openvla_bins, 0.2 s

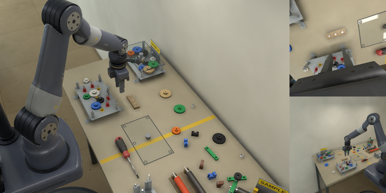R -110 -41 1438, 0 72 69, 45 62 -65, 32. Base. Camera 1907, -1 -72 -70

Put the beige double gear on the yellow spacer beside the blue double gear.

165 119 137 128 128 128 75 128 128 128
